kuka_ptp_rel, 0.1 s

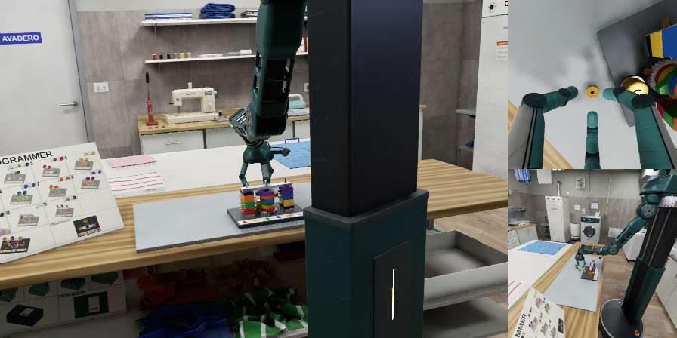R joints 25 24 65 -34 -66 -120, 491 -251 64, 0 0 -100, -23 97 0, 44, tips 0 -34 153, 24 14 153, -25 15 153. Torso joints 835. Base. Camera -602 658 473, 75 -61 -23, -64 -77 -5

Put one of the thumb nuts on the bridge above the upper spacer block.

PTP_REL {A1 0.01, A2 0.10, A3 -0.26, A4 -0.04, A5 0.14, A6 0.09}
GRIP(29.9)
SET_thumb({thumb_x 0.0, thumb_y 3.1, thumb_z -2.5})
SET_index({index_x -8.5, index_y -4.6, index_z -4.0})
SET_middle({middle_x 8.4, middle_y -4.6, middle_z -4.0})
